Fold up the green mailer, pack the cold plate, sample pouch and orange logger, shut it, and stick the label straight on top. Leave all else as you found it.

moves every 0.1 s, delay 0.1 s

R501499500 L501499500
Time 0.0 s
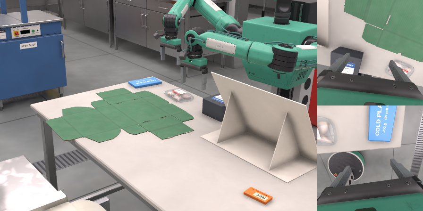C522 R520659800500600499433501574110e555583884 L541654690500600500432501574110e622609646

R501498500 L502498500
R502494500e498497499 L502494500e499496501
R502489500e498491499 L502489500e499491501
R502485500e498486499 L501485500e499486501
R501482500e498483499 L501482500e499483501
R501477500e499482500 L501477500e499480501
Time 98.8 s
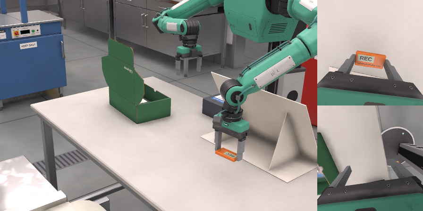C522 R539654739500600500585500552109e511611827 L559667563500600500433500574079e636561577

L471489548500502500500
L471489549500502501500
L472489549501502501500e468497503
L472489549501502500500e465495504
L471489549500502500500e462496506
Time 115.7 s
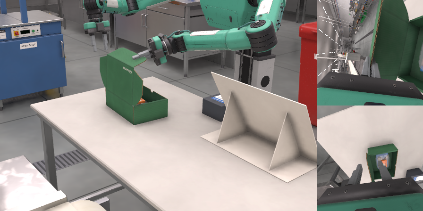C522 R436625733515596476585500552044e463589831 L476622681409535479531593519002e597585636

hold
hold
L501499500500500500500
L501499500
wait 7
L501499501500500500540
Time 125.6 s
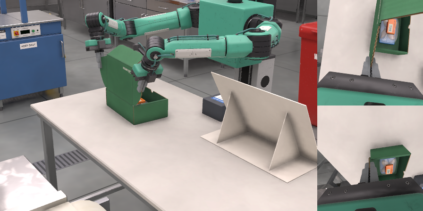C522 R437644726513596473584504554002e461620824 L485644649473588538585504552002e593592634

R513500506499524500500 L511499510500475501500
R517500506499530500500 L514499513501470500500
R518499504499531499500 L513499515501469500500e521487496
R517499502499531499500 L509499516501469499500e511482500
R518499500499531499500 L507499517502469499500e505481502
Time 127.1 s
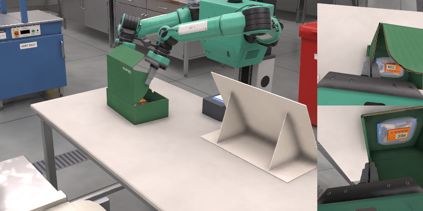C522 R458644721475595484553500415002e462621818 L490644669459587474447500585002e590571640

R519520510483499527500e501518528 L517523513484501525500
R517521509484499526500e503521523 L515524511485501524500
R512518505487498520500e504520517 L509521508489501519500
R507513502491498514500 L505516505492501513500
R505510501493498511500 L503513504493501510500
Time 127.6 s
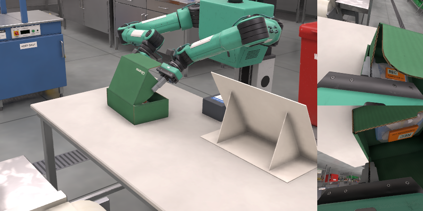C522 R465654725438570464549498413002e463629829 L496654674430554453443497582002e588582637

R507509501493498510500e501503504 L503512505494501509500
R507509500493498509500e492470498 L503511505494501508500
R505506501496498506500e490460495 L503508504496502505500
Re495476497
R503500500500498500500
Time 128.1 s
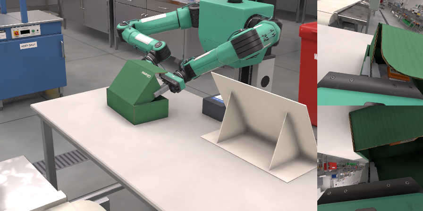C522 R467659726427553457549497413002e461623829 L498659675422536448443496582002e585593637

hold
L499501502500501499540
L500501502500501499540
L500501501500502499540
L500500500500501499533
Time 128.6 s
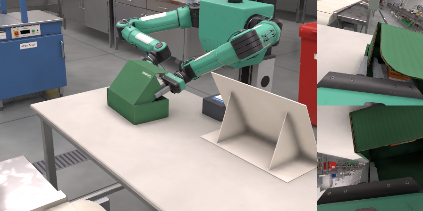C522 R467659726427553457549497413002e461621829 L498660676422536449444496583025e584593637

hold
hold
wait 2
L502498501
L517497508498505496500e516504492
L536496515497512490500e533500487
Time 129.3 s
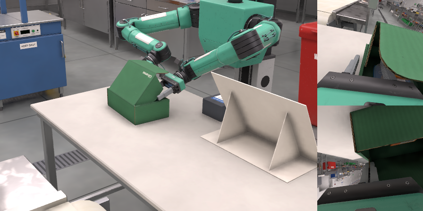C522 R467659726427553456550497413002e461621829 L498660676422537449444496583058e585593637

L542492501496517485500e561492480
L535486480496520482500e585487480
L523477475495522479500e584483487
L511468483494525478500e559467499
L501464494495526478500
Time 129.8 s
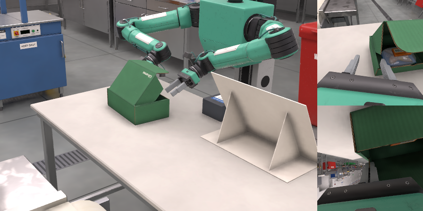C522 R467659725427553456550497413002e461621829 L514654672423556470474515595058e617589629

L495463500495524478500
L493464503494523478500e494454514
L489467508494525477500e480474510
L484472516494528474500e460480511
L477478526493531471500e437477518
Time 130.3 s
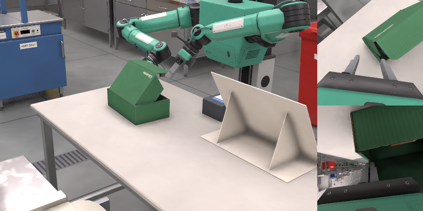C522 R467659725427553456550498414002e461621829 L512636672443582494526525593058e623566634

L471485535493532471500e422479526
L468492541494529474500e417486532
L468499544495522479500e423494535
L471505543496516485500e433501535
L473509541497513488500e441505535
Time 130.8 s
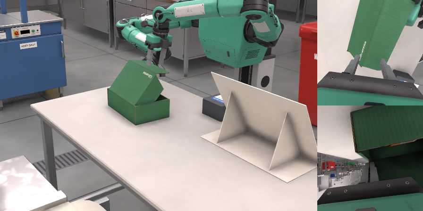C522 R467659725427553456550498414002e461621829 L497629689488599502577509564058e586557648

L481513530499509492500e456509526
L491519516500505495500
L499518503
hold
hold
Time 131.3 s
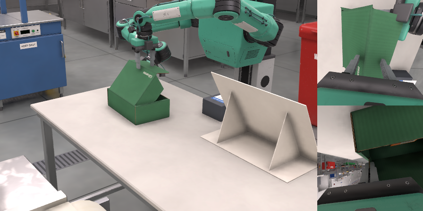C522 R467659725427553456551498414002e461621829 L488637702502600500586498552059e567561659

R500499500
hold
R500499500499500499540
R500499500499500499540
R500499500500501499535
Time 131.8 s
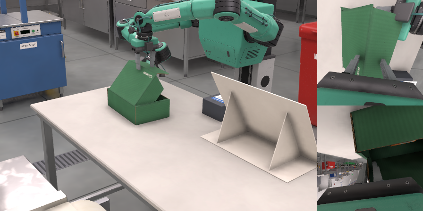C522 R467659726427552456551497414025e461621829 L488637702502600500586498552058e567561659

hold
hold
L502501500
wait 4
R511498507502496499500
R527496520507490498500
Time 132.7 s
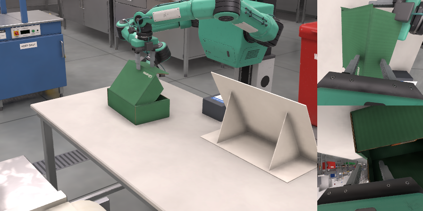C522 R467659726427553456551498414049e461621829 L488637702502600500586498552058e567561659

R525493533511485497500e498481532
R505490539514482497500e499469553
R484489533517479496500
R472492519520476496500
R465496502522472495500
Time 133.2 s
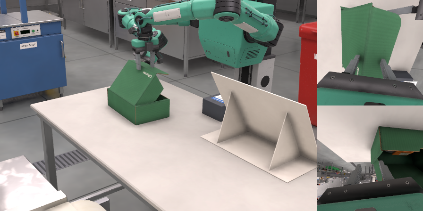C522 R470655741446568450575512435049e461610849 L488637702502600500586499552059e567561658

R460499488524469495500
R459500478524468495500
R461502474524468495500
R465504471523469495500
R470506467522471496500
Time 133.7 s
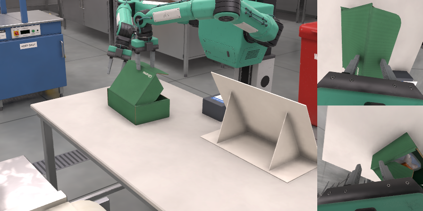C522 R448656733479591463598520493049e460595848 L488637702502600500585498552059e567561658

R473508463521472496500
R475509461521472496500
R482510461519475497500
R491511460515480498500
R503512460510486499500
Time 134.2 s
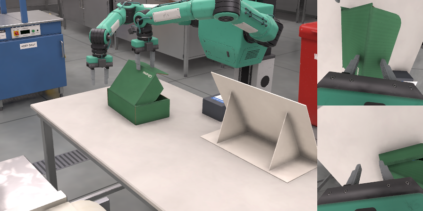C522 R435661712499600493589504545049e462595810 L488637702502600500586498552059e567561658

R518514460505493500500
R527515459502497501500
R530516459
R524512469
R513505485
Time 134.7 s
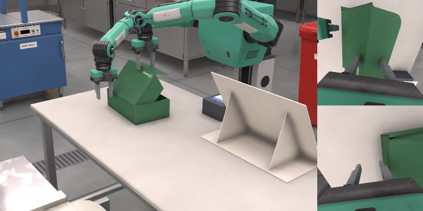C522 R445668690501600500584499554049e473601781 L488637702502600500586499552059e567561658

hold
hold
hold
hold
R504501501 L501505502498499505500
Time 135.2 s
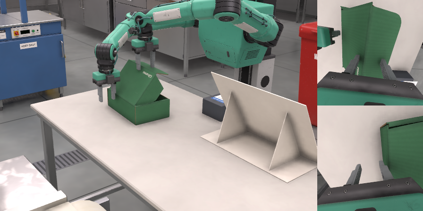C522 R447669688500600500584500554049e475602777 L488637702502600500585499552059e567561658

R508502502 L502510502495499510500
R509503503 L503512502493499512500e505492501
R508502503 L502512501492499511500
R505501502 L499515500494500509500
L496518498496500507500
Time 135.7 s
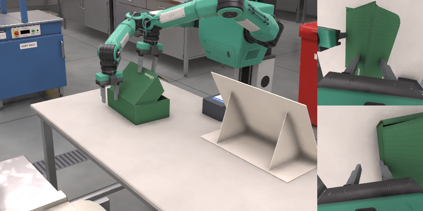C522 R450670689500600500584500554049e474603778 L489643702485598490583518552059e570558659

L495520496497500504500
L495519497498500503500
L498518499497500505500
L502518501494500508500e495499504
L505516503492500511500e495494507
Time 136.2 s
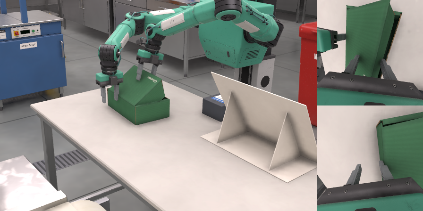C522 R450671689500600500584500554049e474603779 L487652701476596485581529551059e568560659

L507514504493500512500e495495507
L507509505498500503497
L507506504504500493508
L507504504509500486500
L506504504510500484500
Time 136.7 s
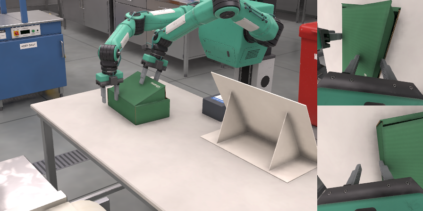C522 R450671689500600500584500554049e474602778 L490658703471594481579534550058e566559661

L505505504510500483500
R501499501 L505506504510500484500
L505507503511500484500e492522497
L504507503510500484500
L503507503508501488500
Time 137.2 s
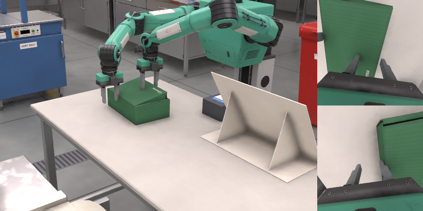C522 R450671689500600500584500554049e474603779 L492661704500600499584501553057e564568658

L502508503506501492500
L502508502504500494500
L502507501503500495500
L501505501502500497500
hold
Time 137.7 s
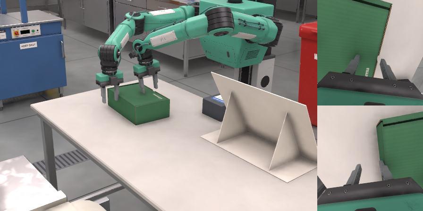C522 R450671689500600500584500554049e474603779 L493665705512599507584486552057e561575658

hold
R495478504 L503491501498500503500
R490456508 L504481500496500507500
R493446517 L504473500495500509500e511475500
R501450524 L504474501495500508500
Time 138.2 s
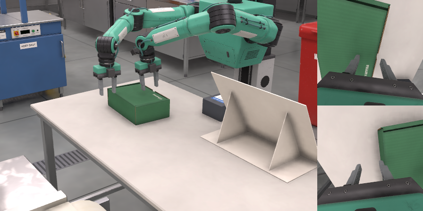C522 R447659691500600499584500554049e473598780 L494660704506600504585493553057e563572657

R504453530 L502484501496500505500
R507456532 L501495501
R508456533e491473532 L500499500
R510456534
R513457535
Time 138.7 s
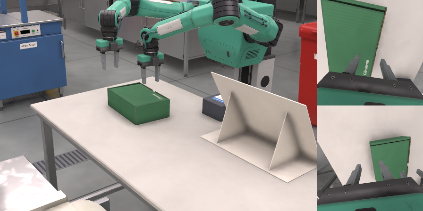C522 R450635707500600499584501554049e467583797 L494655704500600499585500553057e566565657

R516460535
R521465536
R525469536
R530473538
R534475539
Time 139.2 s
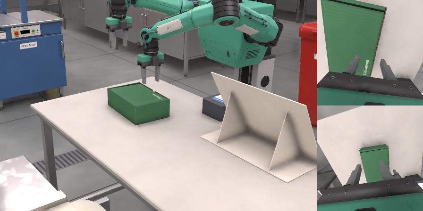C522 R460616726500600499584501554049e464572817 L494655705500600499585500553057e566565657

R536477539e502486533
R536478538e503487531
R535481536
R535486532
R535497524
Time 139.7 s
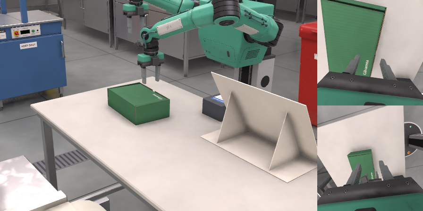C522 R479605745499600499584501554049e465566835 L494655705500600499585500553057e566565657

R536508515
R536521504
R535531496e497505487
R534538490e496507481
R534541488e496510475
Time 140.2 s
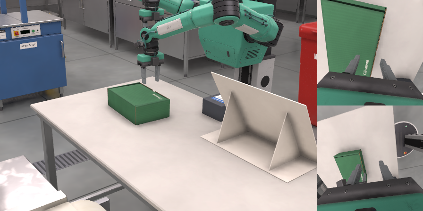C522 R496615749500600500584500554049e465566837 L494655705500600499585500553057e566565657

R534543488e496513471
R534543488e497514468
R534542488e498515466
R534542488e499517464
R534542488e501519462
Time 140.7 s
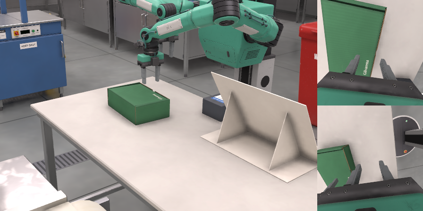C522 R514638742500600501584500554049e464572821 L494655705500600499585500553057e566565657

R532540489e502519464
R520525493499500500500e502513478
R508508498e500505494
hold
hold
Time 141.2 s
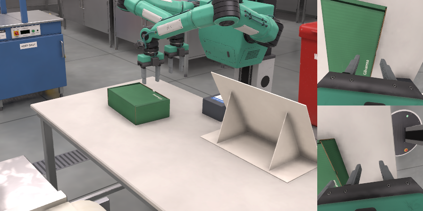C522 R524652738500600500584500554049e465578807 L494655704500600499585500553057e566565657

hold
B498497506
B494491516
B489484528
B485479539
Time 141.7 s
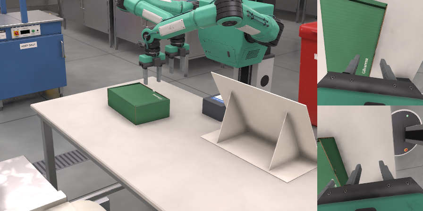C522 R525652738500600500582500557049e464578806 L497655703500600500583500556057e569565658

B481473550
B478467559
B476463567
B475460572
B473457577
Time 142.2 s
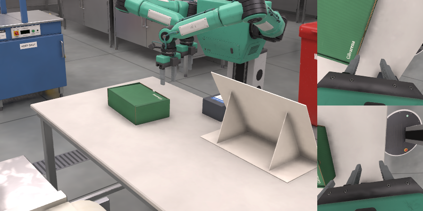C522 R537652742500600500569500572049e463578796 L516655702500600500570500572057e594565671

B472456579
B472456580
B472457578
B473459575
B475462570
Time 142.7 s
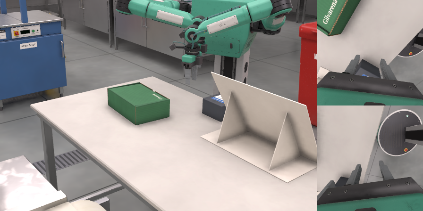C522 R551652751500600500545500589049e465578782 L542655707500600500546500589057e626565699

B478465564
B480470554
B484476544
B487481534
B492488523
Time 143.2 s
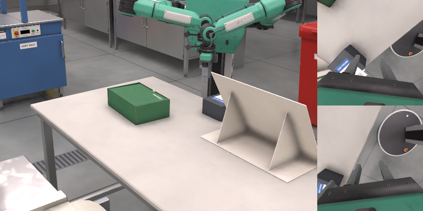C522 R559652760500600500526500597049e469578771 L559655715500600500527500596057e644565726

B496494511
hold
hold
hold
hold
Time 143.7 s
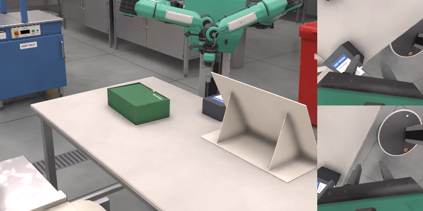C522 R560652760500600500523500597049e470578769 L562655716500600500524500597057e646565732

L517496492487509508487
L533494482475517516500
L543495481471521521500
L542499484471521521500
L537505490471521520500e583540521
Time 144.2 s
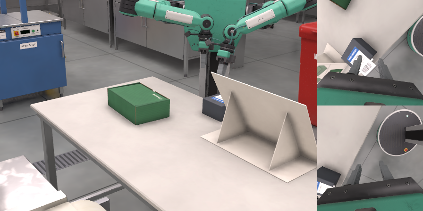C522 R560652761500600500523500597049e470578770 L575653709474592470542539582044e668564736

L533509494472520519500e581562525
L530512498474518518500
L529514500474517517500
L524512503478515514500
L514507502488508507500
